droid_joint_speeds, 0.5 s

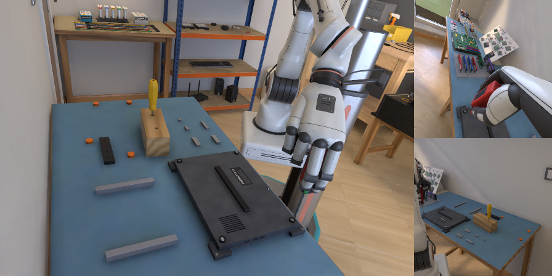R joints -88 6 98 -18 45 0, 75 621 970, -2 0 -100, 18 98 0, 35, tips 26 36 177, 34 93 178, 9 91 178, -15 61 79, -31 59 72. Torso joints 356. Base. Camera 294 1148 1345, 3 -85 -52, -99 -11 13

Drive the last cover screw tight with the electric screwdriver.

[0.00, -0.01, -0.01, 0.01, 0.01, -0.03, 0.85, -0.003, -0.002, 0.000, 0.000, 0.000, 0.000, 0.000, 0.000, 0.000, 0.000, 0.000, 0.000, 0.000, 0.000, 0.000, 0.000, 0.000, 0.000, 0.000]
